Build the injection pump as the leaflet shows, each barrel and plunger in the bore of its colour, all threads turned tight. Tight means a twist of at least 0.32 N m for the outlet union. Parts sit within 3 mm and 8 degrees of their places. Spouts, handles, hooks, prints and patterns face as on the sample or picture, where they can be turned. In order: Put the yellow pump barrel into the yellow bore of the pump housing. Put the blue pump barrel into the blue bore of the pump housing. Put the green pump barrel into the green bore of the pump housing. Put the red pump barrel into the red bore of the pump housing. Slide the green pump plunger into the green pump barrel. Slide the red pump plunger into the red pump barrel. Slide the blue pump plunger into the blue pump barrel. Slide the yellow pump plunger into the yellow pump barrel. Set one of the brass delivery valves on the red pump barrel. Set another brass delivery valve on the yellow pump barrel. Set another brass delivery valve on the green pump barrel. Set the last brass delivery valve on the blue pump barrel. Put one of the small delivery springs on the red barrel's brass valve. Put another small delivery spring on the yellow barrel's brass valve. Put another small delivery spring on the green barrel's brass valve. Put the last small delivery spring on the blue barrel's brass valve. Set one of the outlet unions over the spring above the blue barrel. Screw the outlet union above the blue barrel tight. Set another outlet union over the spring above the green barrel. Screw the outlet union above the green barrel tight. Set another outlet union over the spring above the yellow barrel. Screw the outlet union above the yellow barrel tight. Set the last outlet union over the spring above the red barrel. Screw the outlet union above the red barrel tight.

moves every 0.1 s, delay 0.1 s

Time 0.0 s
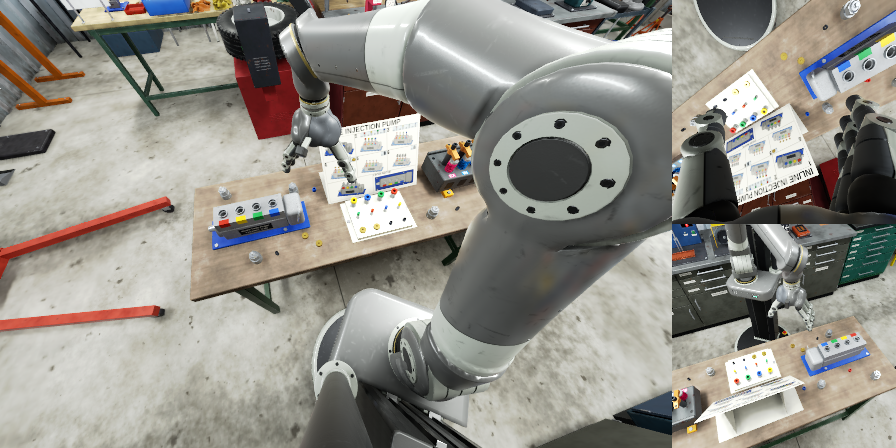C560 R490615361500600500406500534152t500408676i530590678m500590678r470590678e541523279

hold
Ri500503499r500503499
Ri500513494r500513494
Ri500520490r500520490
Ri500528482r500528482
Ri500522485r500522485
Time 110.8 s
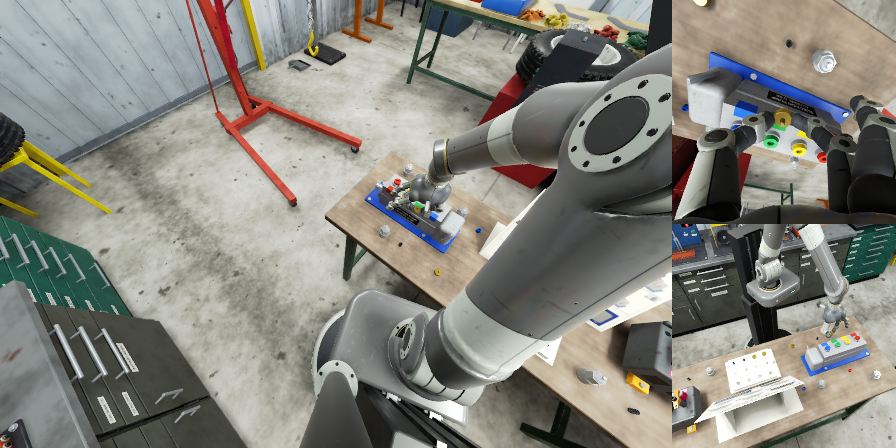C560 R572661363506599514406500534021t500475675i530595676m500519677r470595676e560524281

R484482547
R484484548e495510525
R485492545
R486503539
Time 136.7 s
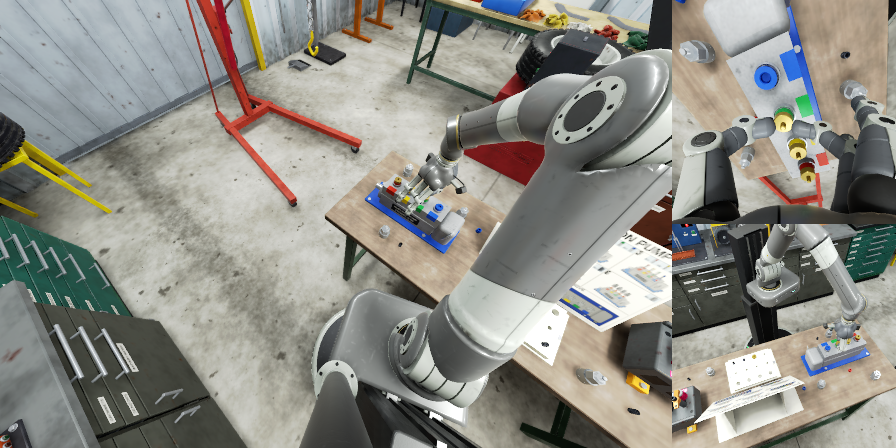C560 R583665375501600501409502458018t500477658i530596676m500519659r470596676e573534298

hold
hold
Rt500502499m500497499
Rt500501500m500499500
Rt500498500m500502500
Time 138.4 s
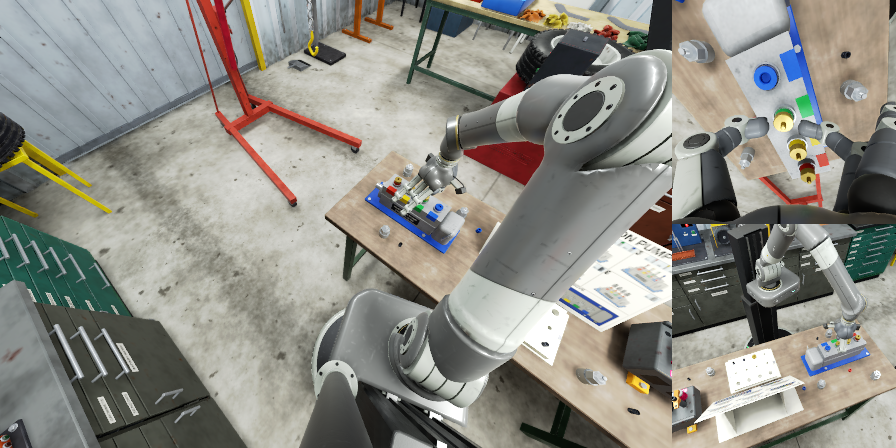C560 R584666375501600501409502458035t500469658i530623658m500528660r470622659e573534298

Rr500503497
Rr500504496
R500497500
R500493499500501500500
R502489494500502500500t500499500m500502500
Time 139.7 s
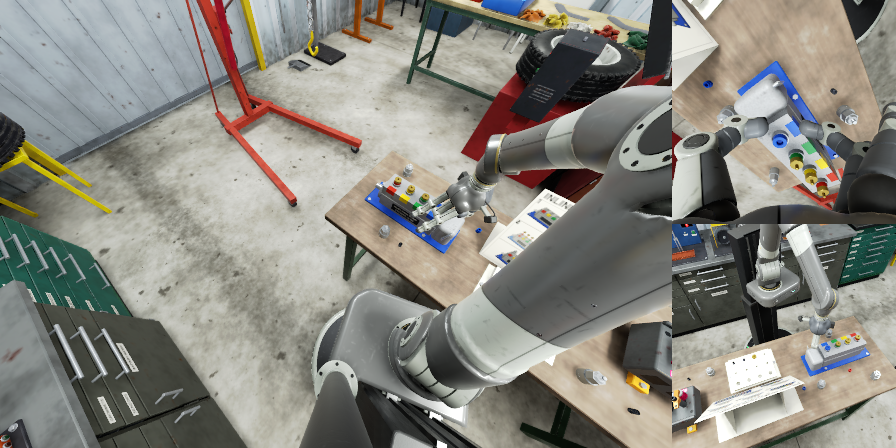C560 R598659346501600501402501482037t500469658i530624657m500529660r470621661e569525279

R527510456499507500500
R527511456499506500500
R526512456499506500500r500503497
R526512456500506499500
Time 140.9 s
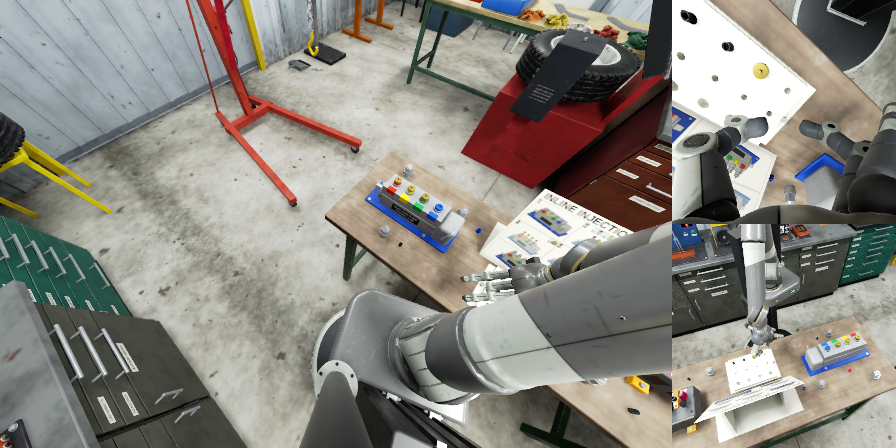C560 R634678288501600500401501512037t500468658i530624657m500529660r470619662e583525265

R518525469500510499500r500503497
R512522479500507499500r500503497
R506516490499503499500
R502510497
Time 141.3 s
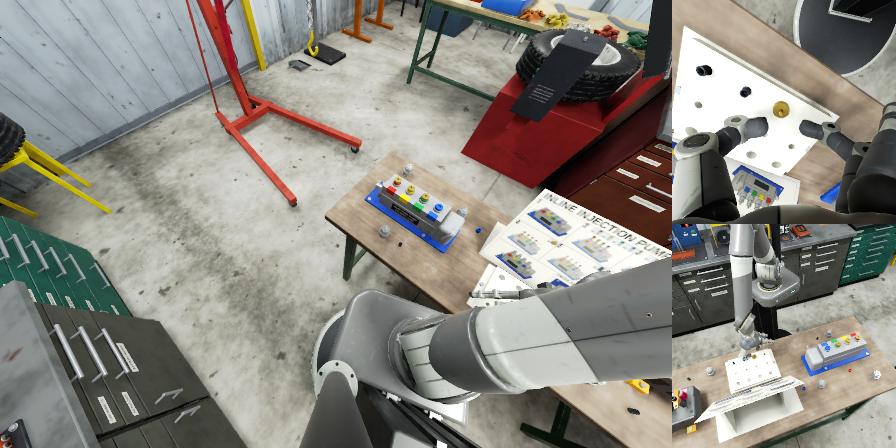C560 R641688276501600500403500524037t500468658i530624657m500529660r470623658e595531264

R500504500
hold
hold
hold
R500500500
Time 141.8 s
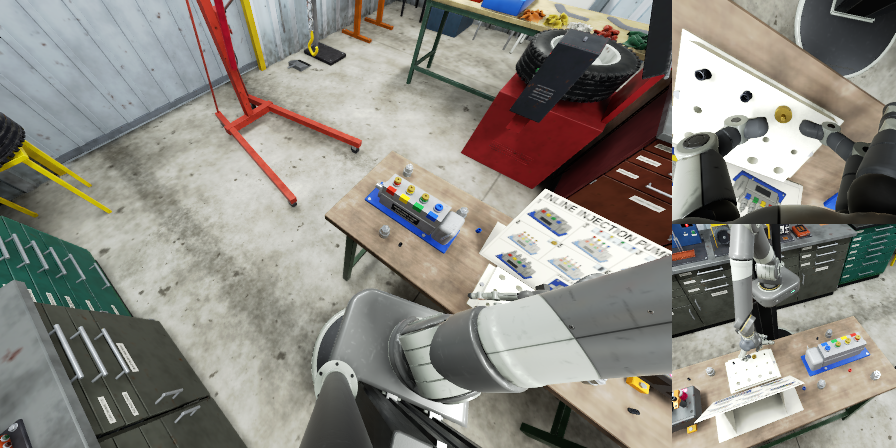C560 R641689276501600499403501524037t500468658i530624657m500529660r470624657e597532264

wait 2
R500503500
R500508501
R500513501
R500517500t500503500m500497500e517510499
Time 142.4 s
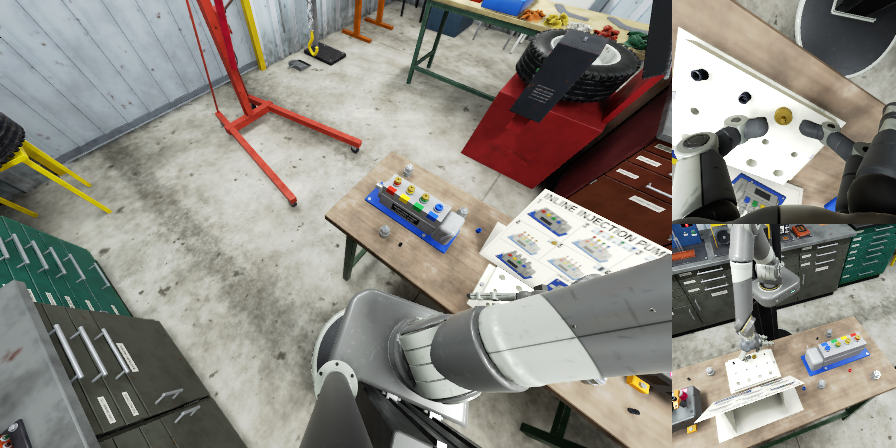C560 R641692276501600499403501524037t500468658i530624657m500529660r470624657e599533265

R500515500t500502499i500499501m500497499r500499501
R500510500t500503500i500501500m500497500r500501500
Rt500502499i500499501m500497499r500499501
Rt500504499i500495504m500495499r500495505
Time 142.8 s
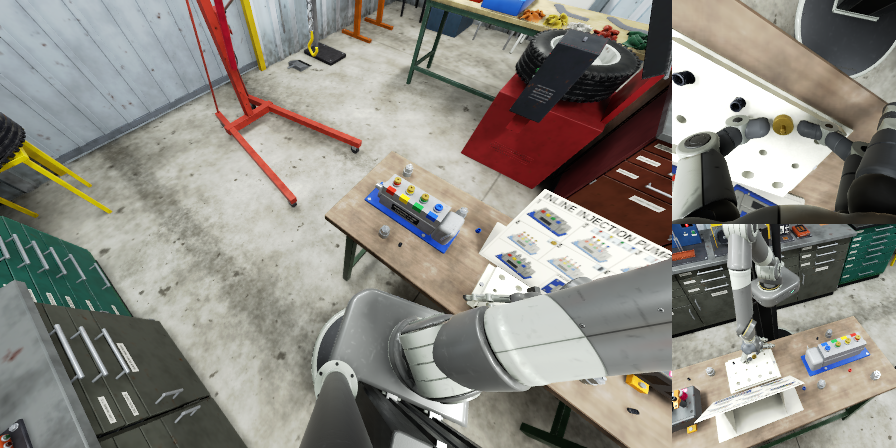C560 R641697276501600499403501524032t500471657i530625657m500526659r470625657e605537265

Rt500506498i500491507m500492497r500491507
Ri500491507m500492497r500491508
Rt500505499i500494504m500494498r500492506
Rt500504499i500497502m500495499r500492505
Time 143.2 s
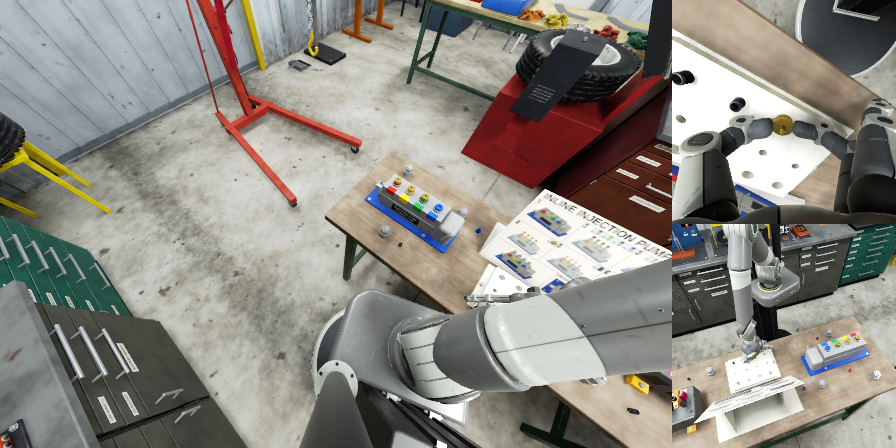C560 R641698276501600499403501524022t500475656i530611668m500521657r470615665e605537265

Rt500505499i500499500m500494499r500492505
Rr500492505
Rt500505499i500503498m500493498r500492505
Rt500506499i500504497m500492498r500492505
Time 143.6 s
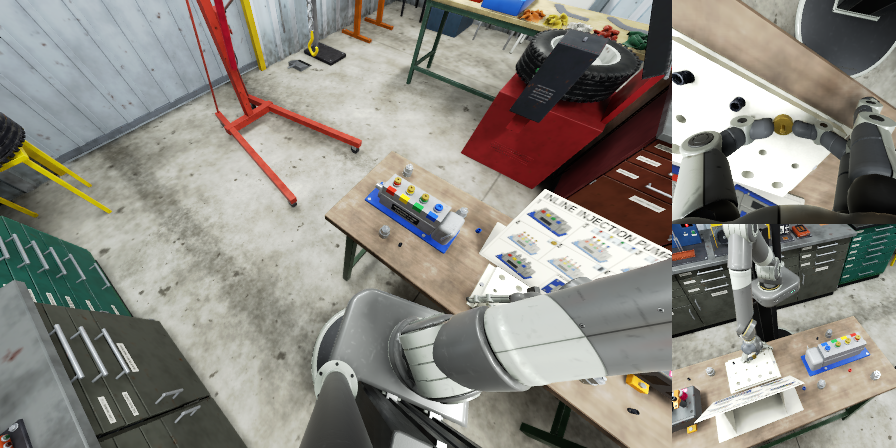C560 R641697276501600499403501524021t500476657i530603673m500520658r470606671e605537265

R500500500t500506498r500493504
R500498500
R499494500500498500500
R498489503500496500500t500506498m500491496
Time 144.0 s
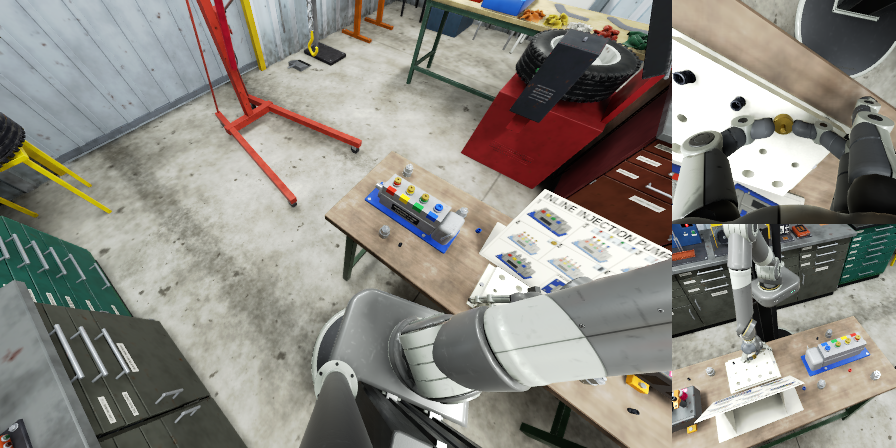C560 R641697276501600499403501524020t500476657i530602674m500520659r470599675e604537265

R494481511500492500500
R489475521500489500500
R483473532500489500500
R480474539500490500500
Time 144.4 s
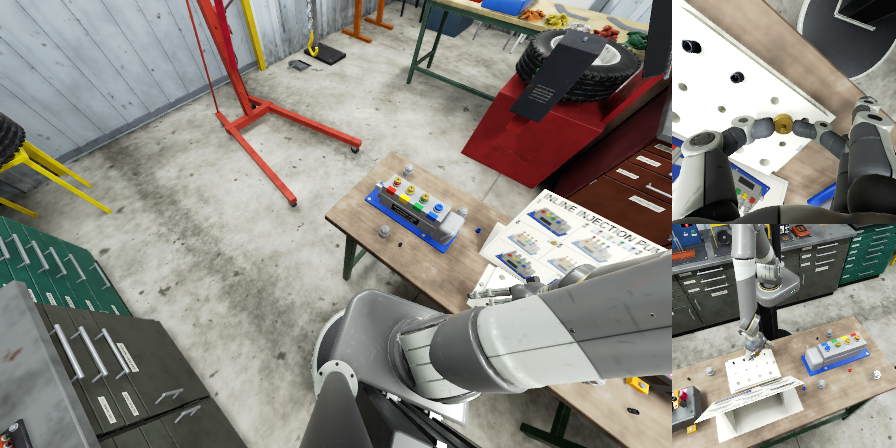C560 R638688283502600500401502511020t500477658i530602674m500520659r470598675e597532265

R479477542500491501500
R478479543500492501500
R478480543500493500500
R477481543500494500500
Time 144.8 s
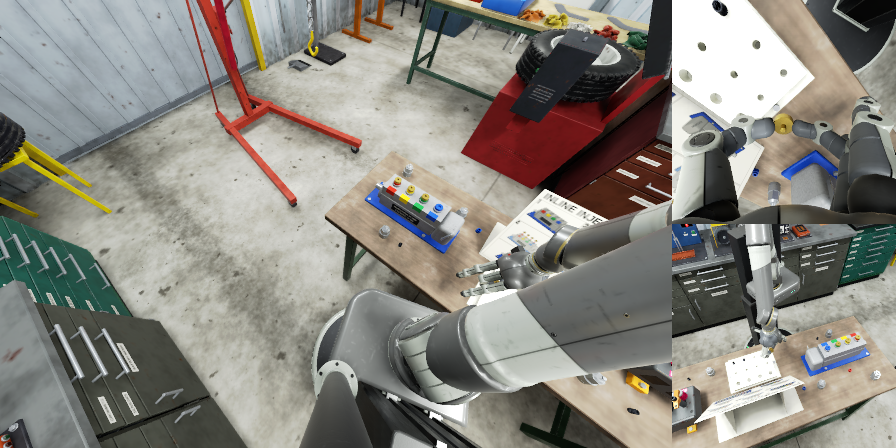C560 R628678301502600500400502497020t500477658i530602674m500520659r470598675e584526268

R477482544501494501500
R478482544501494501500
R477483544500494501500
R476483545500494500500
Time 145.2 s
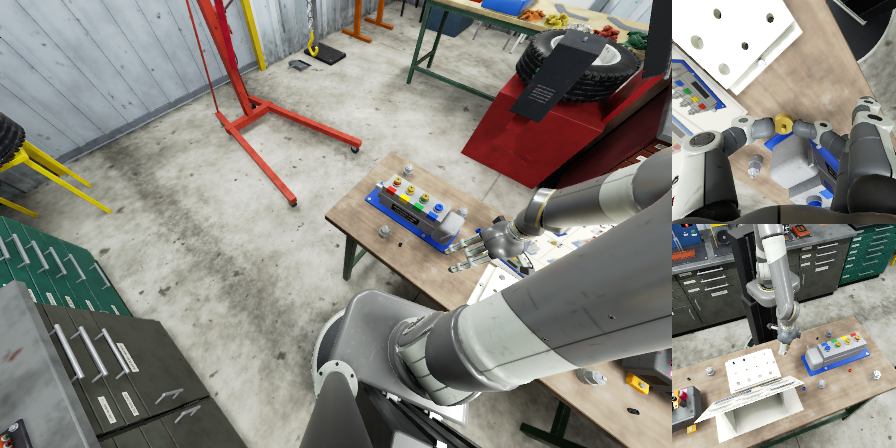C560 R618669320501600500401501488020t500477658i530602674m500520659r470598675e577525271

R477484545500494500500
R477485545501494501500
R477486545501492501500
R477486544500491500500
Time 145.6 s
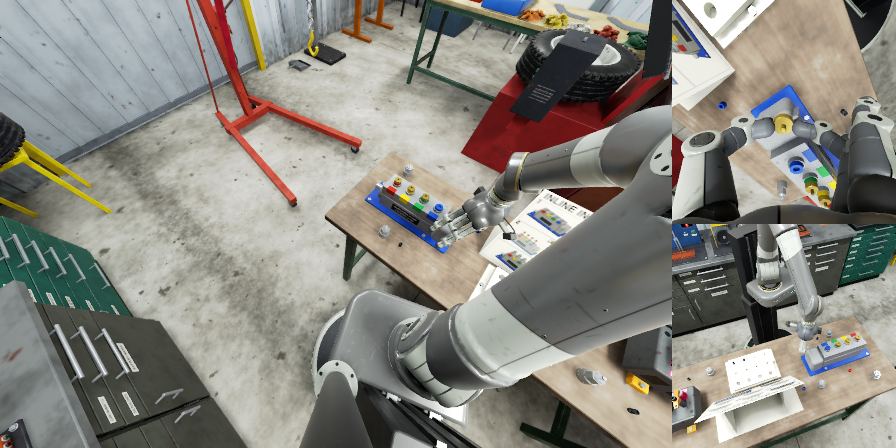C560 R607662340501600500402501478020t500477658i530602674m500520659r470598675e574525276

R479489542500490500500
R480493539501488500500
R485501532501489500500
R488509525501492500500
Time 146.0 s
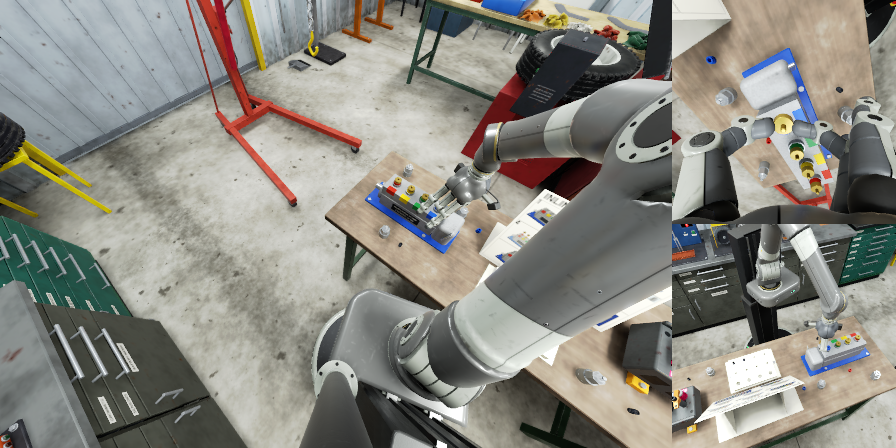C560 R598658358501600500407501462020t500477658i530602674m500520659r470598675e574527283

R492512516500495500500
R496511508500497501500
R499506503
R501502500501500500500
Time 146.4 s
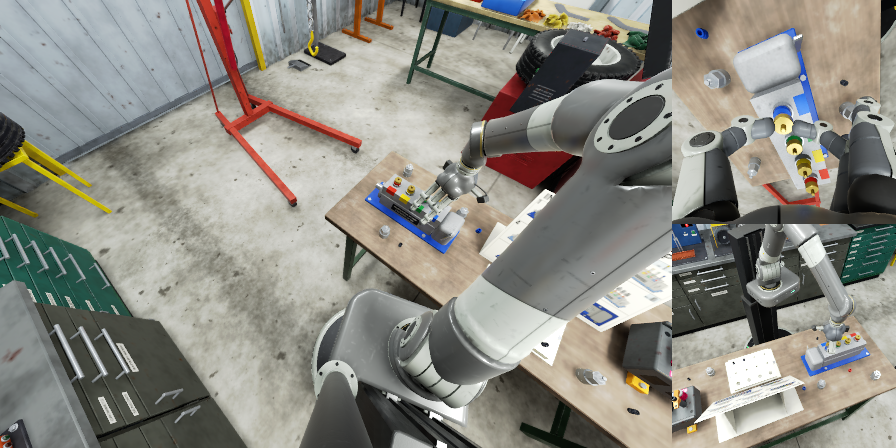C560 R594663364501600500410500456020t500477658i530602674m500520659r470598675e576531290

hold
hold
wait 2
Ri500506496m500490495r500499500
hold
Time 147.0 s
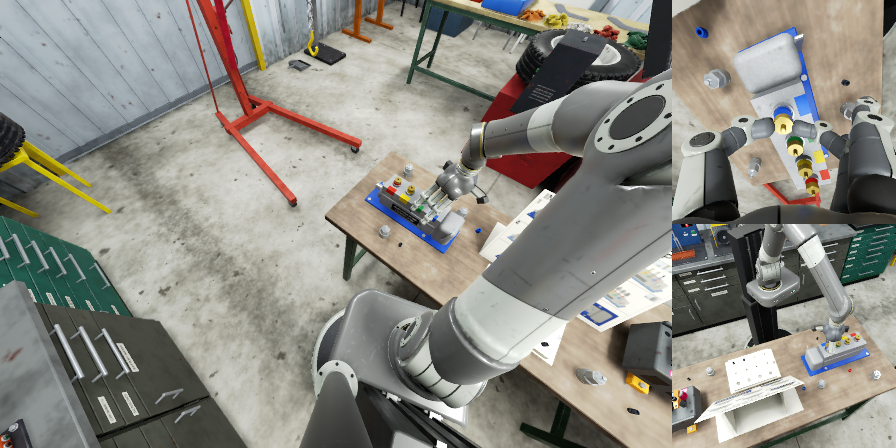C560 R595663364501600500410501456020t500477658i530602674m500520659r470598675e577531290

hold
R500502501r500498501
R500505501
R500507501
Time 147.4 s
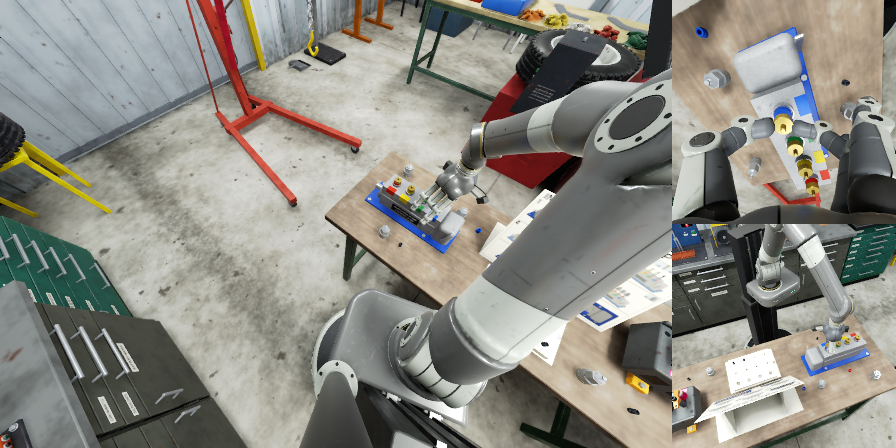C560 R595664365501600500410501456020t500477658i530603674m500520659r470597675e577531290

R500506501
R500505500
R500504500
hold
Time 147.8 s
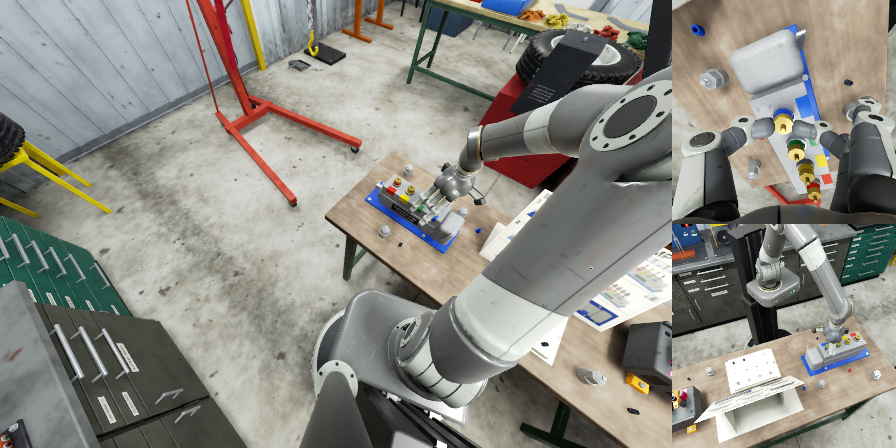C560 R595666365501600500410501456020t500477658i530603674m500520659r470595676e578532292

hold
hold
R500500499t500503499i500503498m500495498
Rt500501500i500501500m500499500
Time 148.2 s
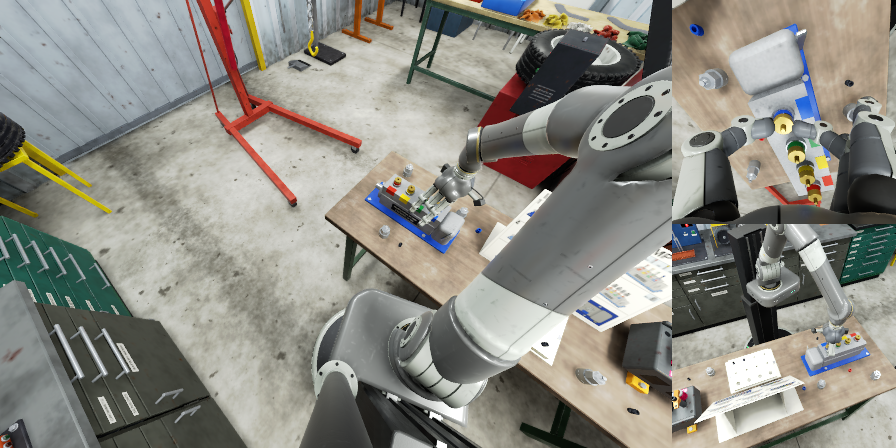C560 R595667365501600500410501456020t500477658i530603674m500520659r470595676e578533292

Rt500498500m500501500
Rt500497500m500503500
Rt500496499m500504499
Rt500494500i500506496m500506500r500508496
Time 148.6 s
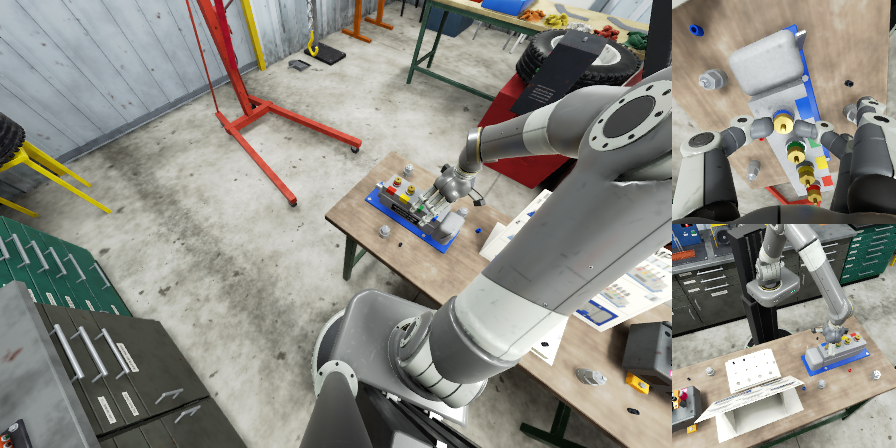C560 R595667365501600500410501456024t500475658i530603673m500522660r470595676e578533292

Rt500496500i500513491r500517491
Rr500517490
Ri500512491r500515490
Ri500511491
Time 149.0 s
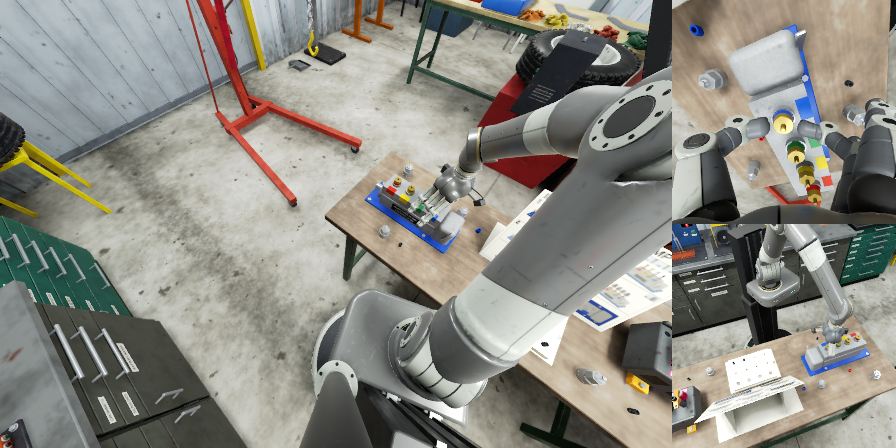C560 R595667365501600500410501456033t500470658i530613667m500527660r470610669e578533292

Rr500508494
Ri500506495r500508494
Rr500506495
Rr500505496
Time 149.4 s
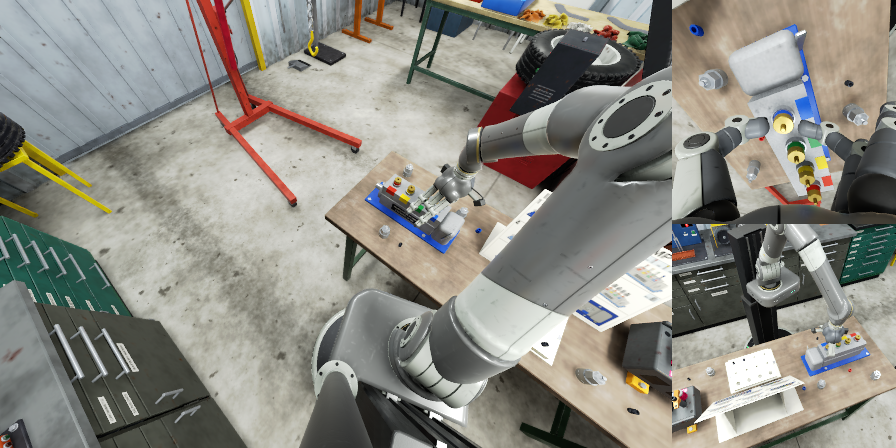C560 R595667365501600500410501456034t500470658i530623658m500528660r470616664e578533292

Rr500505496
R500497500500501500500r500508493
R500492500500503500500r500505496
R501487499500511500500r500503497
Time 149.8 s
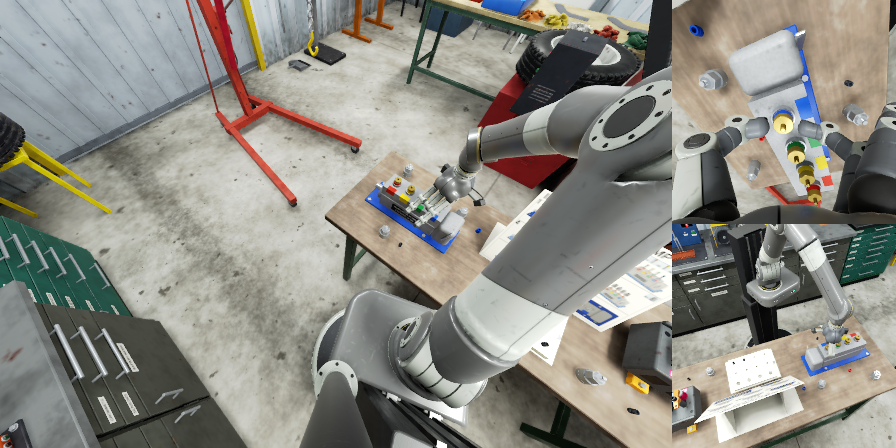C560 R595667365501600500410501457034t500470658i530625657m500528660r470621660e578532292

R502484498500523500500
R502484496500531500500r500501499
R503485494500533500500
R505486491500533501500t500501500
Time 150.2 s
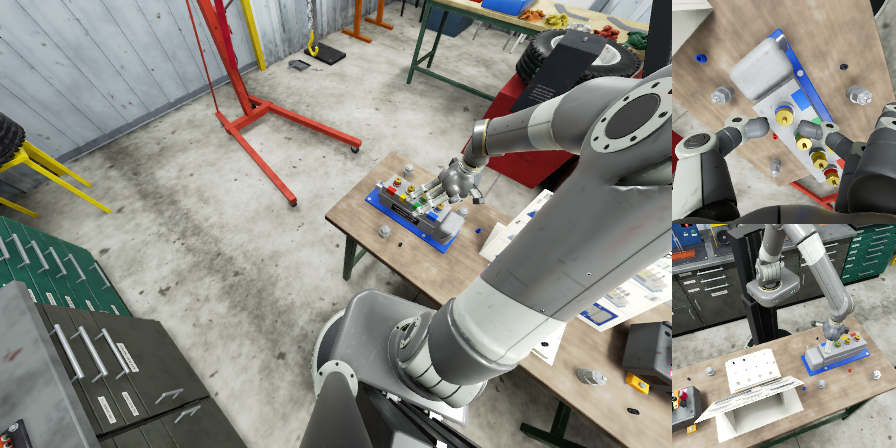C560 R595660364501600500401501486034t500470658i530625657m500528660r470624657e574530289

R507487488500533501500t500503499i500499501m500497499r500498502
R508489486500533500500t500504500i500500499m500497501r500499500
R509491483499532500500t500501500i500499500m500498500r500499500
R511492480500532501500t500503499i500498502m500495499r500496503
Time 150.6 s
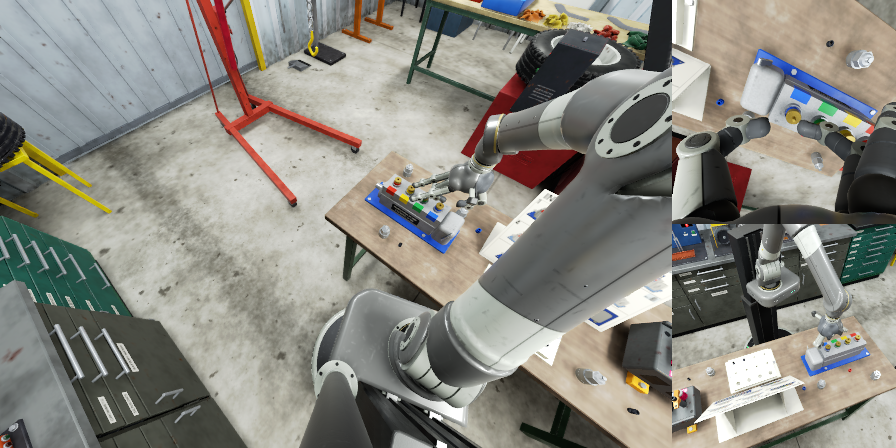C560 R598655359501600501407500537031t500472658i530624658m500526659r470624658e570527284

R513493478500533501500t500499500i500503497m500499500r500502499
R514495475500533500500t500502499i500503497m500496499r500499501
R515497473500532500500t500502501i500504496m500500501r500502498
R516498470500532500500t500501500m500498500r500499500
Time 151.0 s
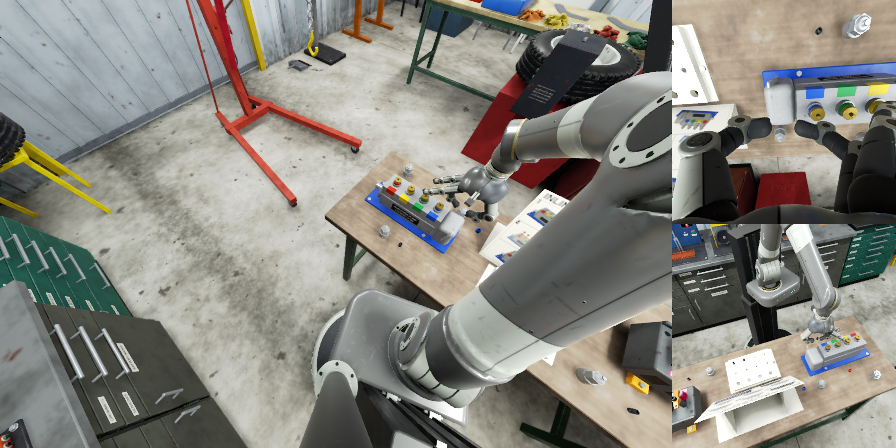C560 R604652349500600501437499578027t500473657i530620661m500523659r470624657e567524278

R518499467500533500500t500501501i500505495m500501501r500504497
R518500467500532500500t500501500i500503497r500503497
R518502467500532500500r500503497
R518503468500532500500i500503497r500505496
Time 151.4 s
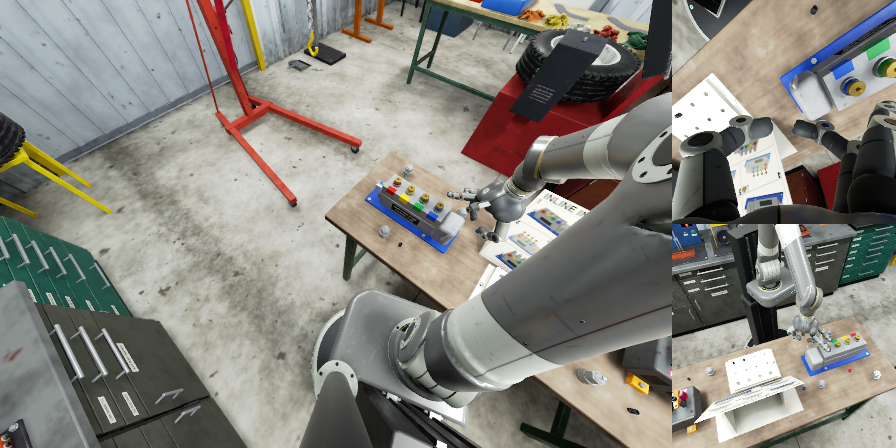C560 R611651335500600501483499599025t500474658i530619662m500523660r470620661e565522271

R518504469500532500500i500503497r500505496
R517504470500533500500i500503497r500508493
R516505470500533500500r500504496
R516505472500532500500i500505496
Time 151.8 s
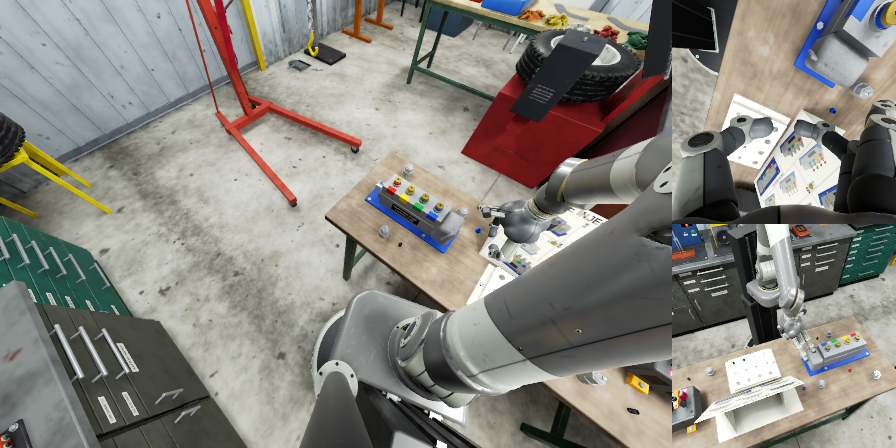C560 R619653321500600502533498594025t500475658i530616664m500523660r470623659e564521267

R515506473500533500500
R516507473499533500500
R515508474499532499500i500505496
R514509475500532499500i500505496
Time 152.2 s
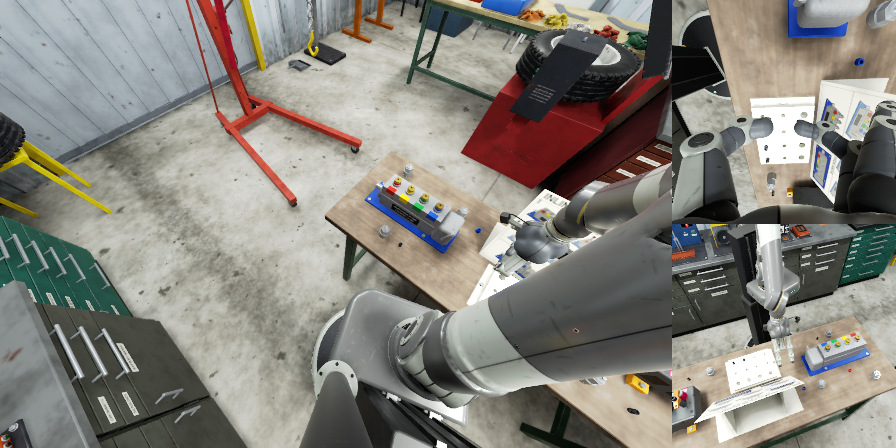C560 R627656309501600502575498566025t500475658i530620661m500523660r470625657e566521266

R514509475500532499500
R514509476500533500500
R513510477500533500500
R513511478500532499500
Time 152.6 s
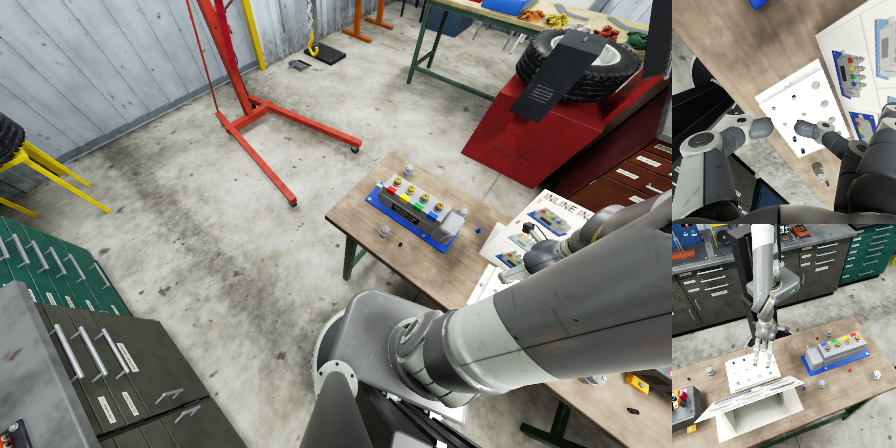C560 R633660298502600501598498521025t500475658i530624657m500523660r470625657e568521266

R513512478499532499500
R512513479499533499500
R512513480500533499500
R513515479500532499500
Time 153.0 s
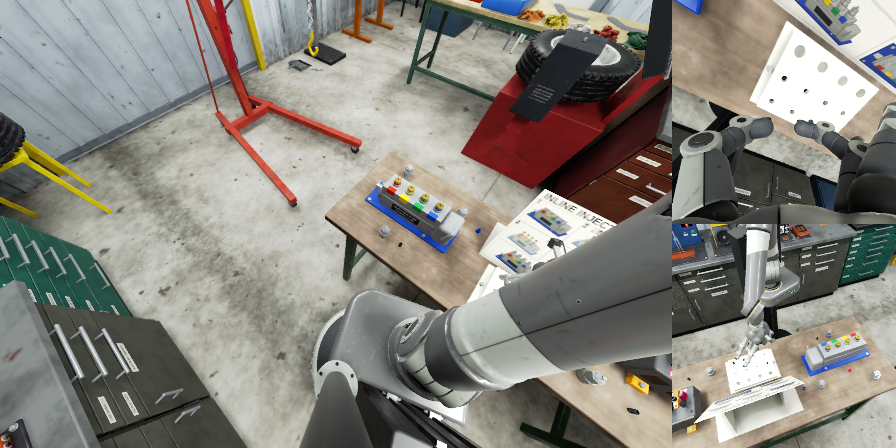C560 R639665288503600499595497470025t500475658i530625657m500523660r470625657e573523269

R515518476499530500500
R516522474499530500500
R517523474500531499500
R515522475500532499500
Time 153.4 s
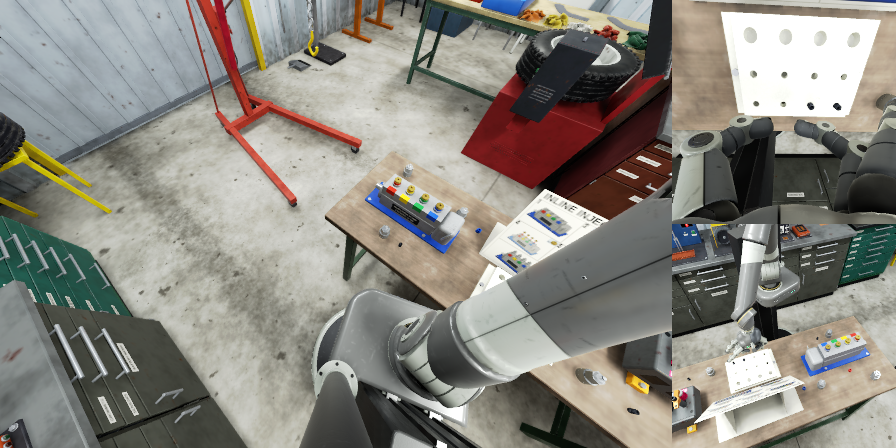C560 R645673278502600497570497429025t500475658i530625657m500523660r470625657e582527275

R513522478499532499500
R511520483499532499500
R508518486499533499500
R506516490500525499500
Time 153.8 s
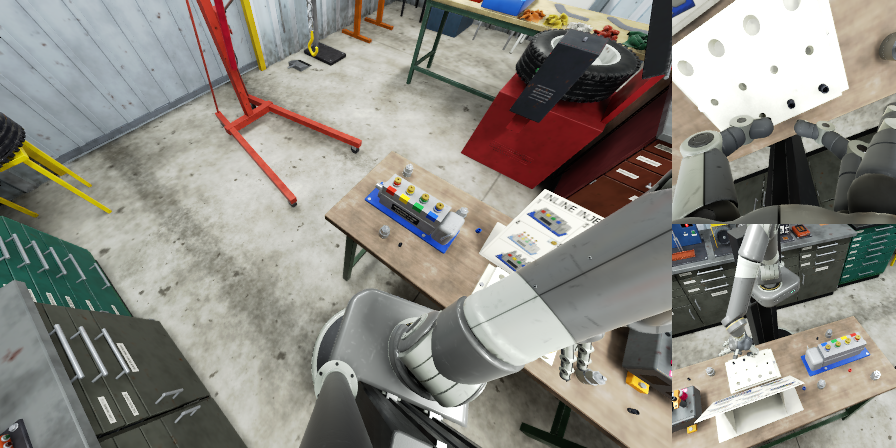C560 R651683268500600496527496404025t500475658i530625657m500523660r470625657e593534281

R504513494500512499500
R501509497
R500504499
hold
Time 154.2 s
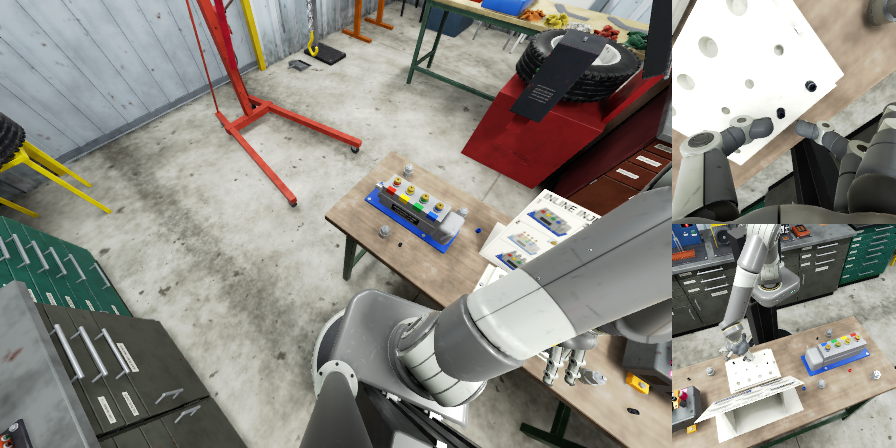C560 R653689265500600496503496400025t500475658i530625657m500523660r470625657e598539284

hold
hold
hold
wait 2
R500504501
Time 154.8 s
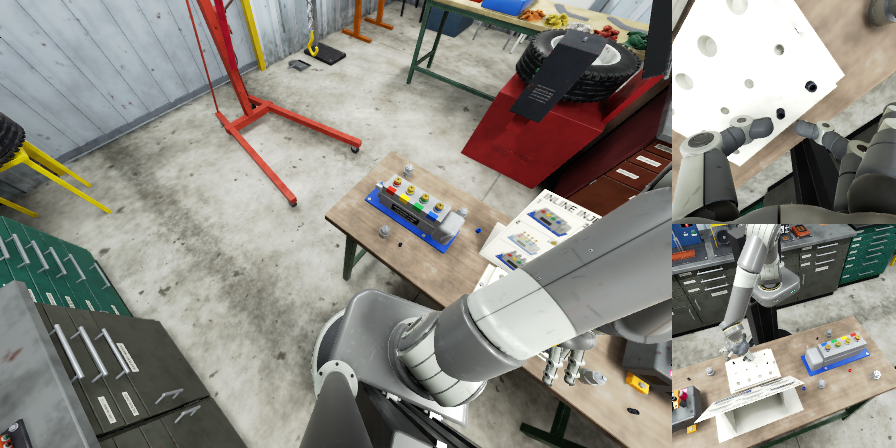C560 R653689265500600496504496400025t500475658i530625657m500523660r470625657e599539284

R500508501
R500513501
R500517501t500504500m500496500
R500516501t500504498i500498502m500493497r500498502
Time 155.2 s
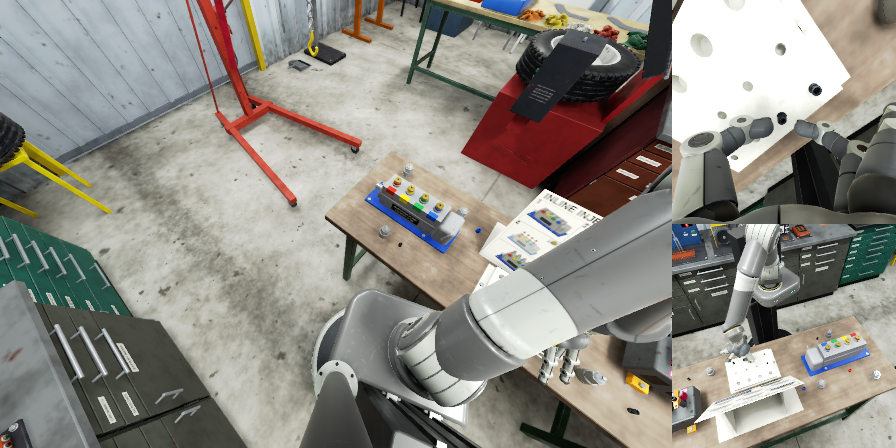C560 R653694266500600496504496400025t500475658i530625657m500523660r470625657e601541285

R500511500t500503500i500499500m500497500r500500501
R499505500t500505498i500498502m500492497r500498502
Rt500510496i500495504m500485492r500494505
Rt500513494i500494505m500479488r500491508
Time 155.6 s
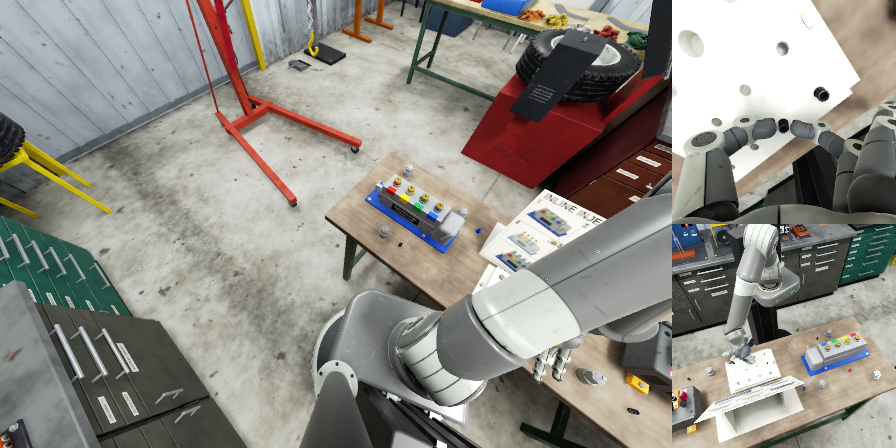C560 R653697266500600496504496400013t500480656i530621660m500516658r470623659e605544285

Rt500509496i500491507m500486492r500491507
Rt500512494i500492506m500480488r500494504
Rt500514493i500492506m500478486r500495504
Rt500516492i500492505m500475485r500494504
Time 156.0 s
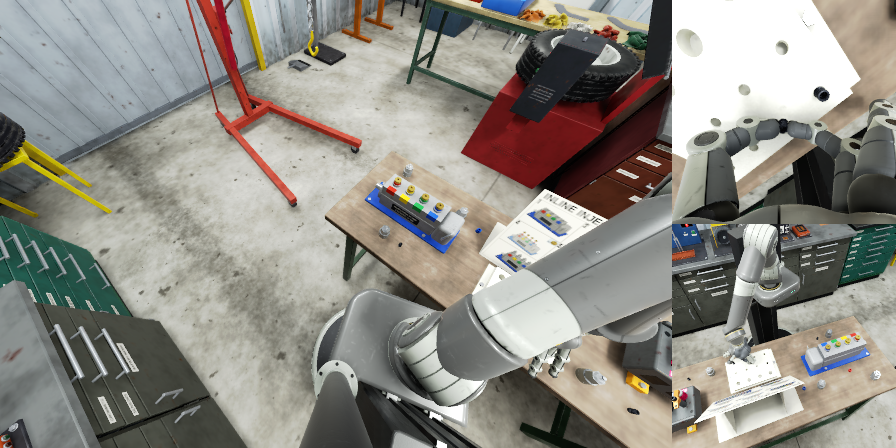C560 R653698266500600496504496400007t500483655i530613667m500513657r470611668e605544285

Ri500493504r500493504
Ri500496503r500495503
Rt500516491i500495503m500474484r500496502
Rr500495503
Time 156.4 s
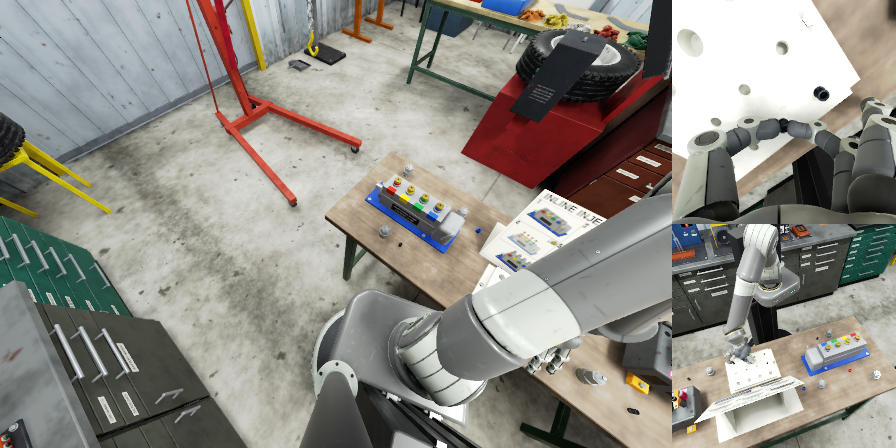C560 R653697266500600496504496400007t500483656i530607671m500513658r470605672e605544285

R500499500i500501499
R500497500
R500497500
hold
